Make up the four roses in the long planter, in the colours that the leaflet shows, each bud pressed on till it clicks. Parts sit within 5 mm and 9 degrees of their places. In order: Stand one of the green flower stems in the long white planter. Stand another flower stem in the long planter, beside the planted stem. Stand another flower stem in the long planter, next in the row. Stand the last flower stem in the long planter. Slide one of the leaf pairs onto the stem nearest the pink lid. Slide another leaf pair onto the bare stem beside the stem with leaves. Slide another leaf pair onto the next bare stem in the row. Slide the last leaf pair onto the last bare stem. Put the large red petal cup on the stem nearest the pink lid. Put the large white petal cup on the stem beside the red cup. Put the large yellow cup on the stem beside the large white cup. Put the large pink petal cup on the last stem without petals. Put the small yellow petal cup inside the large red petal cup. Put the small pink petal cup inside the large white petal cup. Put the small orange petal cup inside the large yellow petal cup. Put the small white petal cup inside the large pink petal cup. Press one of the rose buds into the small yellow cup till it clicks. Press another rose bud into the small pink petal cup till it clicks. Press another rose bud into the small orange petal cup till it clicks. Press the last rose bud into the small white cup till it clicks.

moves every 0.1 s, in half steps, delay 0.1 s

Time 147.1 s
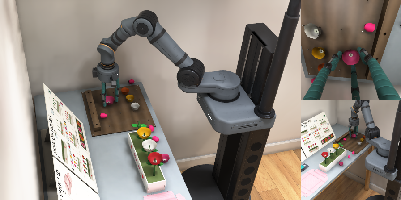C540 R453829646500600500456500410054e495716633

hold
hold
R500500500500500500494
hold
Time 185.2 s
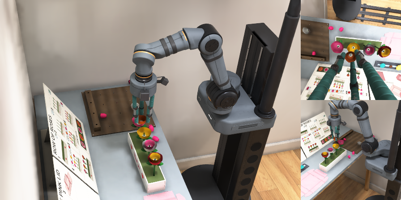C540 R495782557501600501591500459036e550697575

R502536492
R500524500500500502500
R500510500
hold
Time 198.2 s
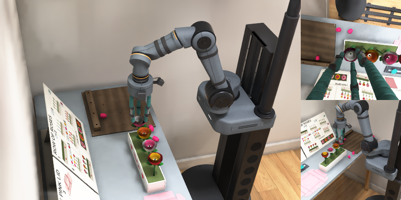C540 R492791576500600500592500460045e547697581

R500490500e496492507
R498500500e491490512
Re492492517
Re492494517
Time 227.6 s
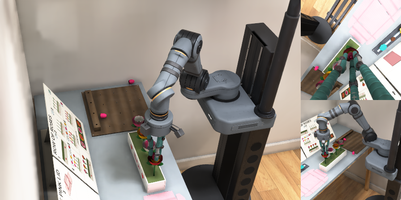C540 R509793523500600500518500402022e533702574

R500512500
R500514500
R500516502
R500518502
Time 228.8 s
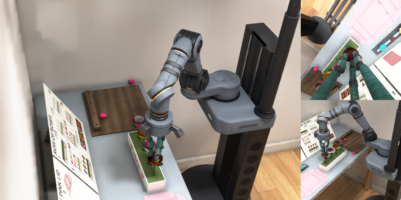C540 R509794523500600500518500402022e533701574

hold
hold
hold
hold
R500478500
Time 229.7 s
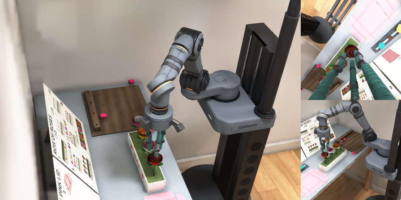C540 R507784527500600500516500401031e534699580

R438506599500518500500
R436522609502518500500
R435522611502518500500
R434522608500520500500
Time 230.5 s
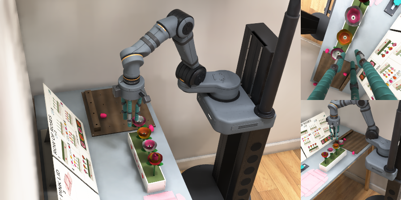C540 R478790574500600500487500401038e524697605

R434522608500520500500
R434522608502518500500
R436524607502518500500
R436528605502518502500
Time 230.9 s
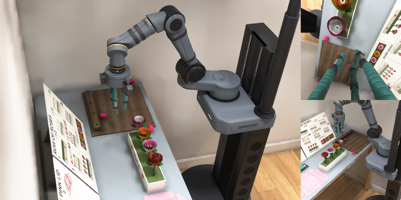C540 R464795598501600500473500404038e515700615

R439536601500518502500
R449554585500516502500
R459570565502512502500
R473580541502506502500
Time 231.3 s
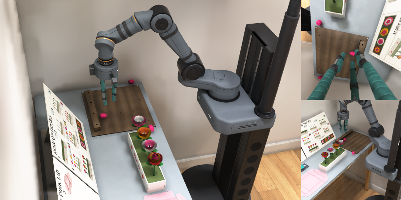C540 R452806617501600500462500407038e504706624

R485580521502504502500
R494570511
R498552502
R500536498
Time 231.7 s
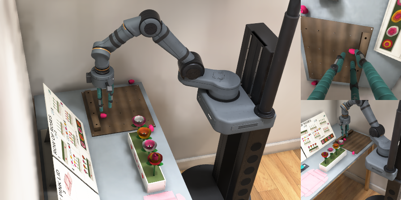C540 R450820620501600500460501408038e497712625

R500522498
R500510498
hold
hold
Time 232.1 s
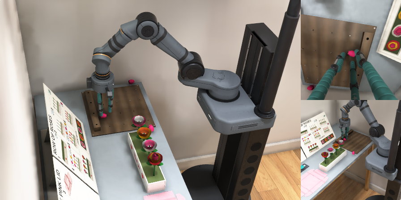C540 R450824620500600500460500408038e496713624

hold
hold
R502512500500504500500
R504524501498508500500
R504530501498508500500
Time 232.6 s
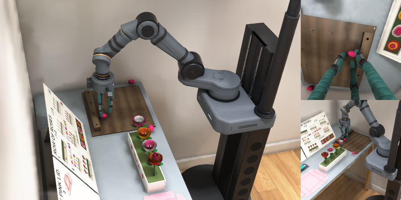C540 R451826620500600500459500409038e495714625

R502528500
R502522500
R502516500
R500508500
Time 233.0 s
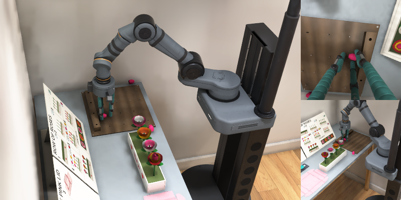C540 R451831620500600500456500410038e493716625

hold
hold
R500500500500500500487
hold
hold
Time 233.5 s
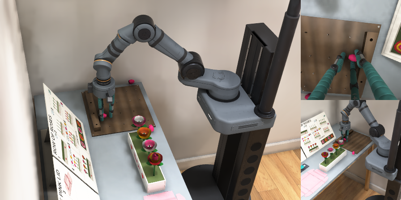C540 R451832620500600500456500410032e492717625

hold
hold
hold
R500500500500500500495
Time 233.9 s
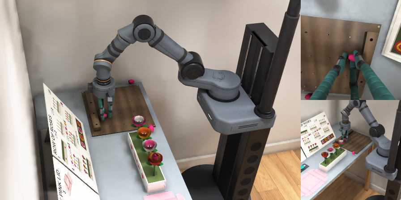C540 R451832620500600500456500410028e492717625

hold
hold
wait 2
R500482500500494500500
R504468499500486500500
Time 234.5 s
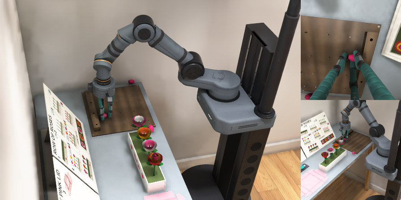C540 R451831620500600500457500410027e493716625

R511474498500464500500
R519490496500442500500
R520498494500430498500
R522500494500428498500
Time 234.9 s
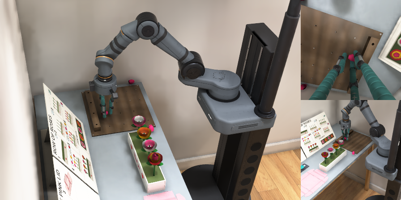C540 R454827619500600500488500401027e497713625

R522500494500426498500e514496509
R521500496500426500500e514496509
R523502497498428500500
R522502494498428498500
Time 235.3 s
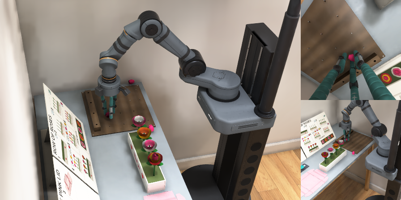C540 R458827618500600500542500409027e500711626

R520500494500432498500
R517500496500442498500
R513504497498456500500
R511510498498470500500
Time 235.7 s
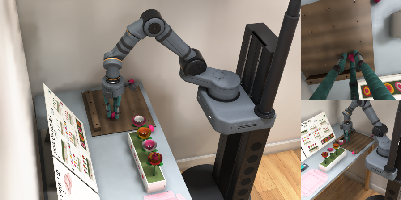C540 R462827617500600500579500438027e502710626

R504514499500484500500
R502516500
hold
R500502500500500500500
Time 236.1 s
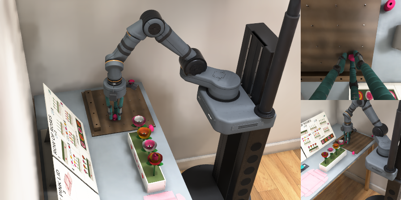C540 R463830617500600500585500447027e500712626

hold
hold
R500502500
R500504500
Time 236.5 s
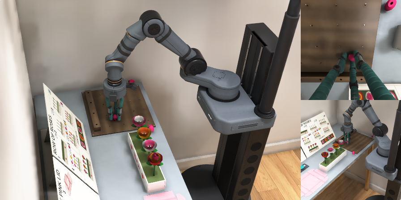C540 R463830617500600500585500447027e500712626

R500508500
R500510500
R500510500
R500508500
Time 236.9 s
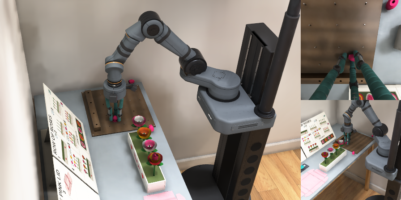C540 R463832617500600500585500447027e499713626

R500500500
hold
hold
hold
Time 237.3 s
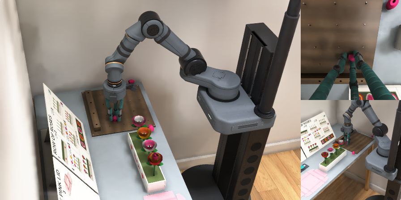C540 R463832617500600500585500447027e500713626

hold
hold
R500500500500500500512
hold
hold
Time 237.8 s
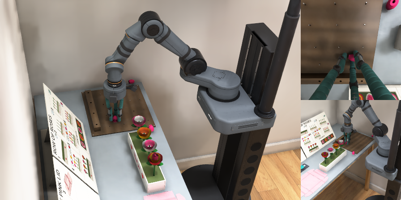C540 R463832617500600500585500447031e500713626

hold
hold
hold
R500482500
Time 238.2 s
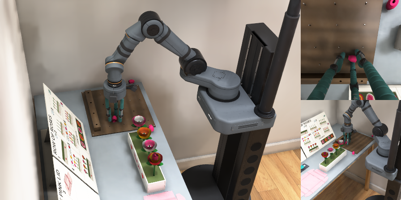C540 R463832617500600500585500447040e500713626

R500462498500504500500
R499456494502524502500
R499462487505544503500
R498478483508558502500
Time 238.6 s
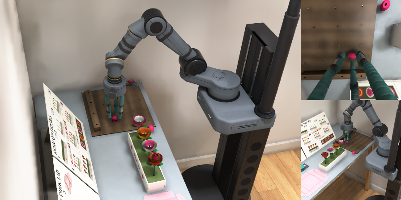C540 R463824616499600501574502433040e504708625

R498494481506566501500
R499502484505570503500
R499502484507570504500
R499502484507562504500
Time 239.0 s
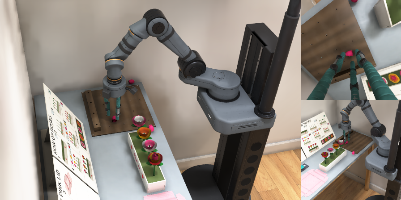C540 R463823613499600506538506408040e504708619

R499502484505552503500
R500500490503540503500
R499500494503528503500
R499500496502518502500
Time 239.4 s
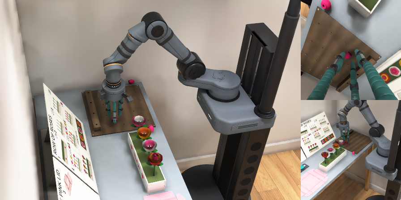C540 R463823610500600510501510401040e503708615

R499500496502510500500
R500500498500504500500
hold
R502500500500500500500
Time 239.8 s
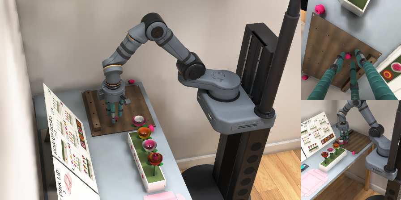C540 R463823609501599510496510401040e503708615

R500500500
hold
hold
R498514502
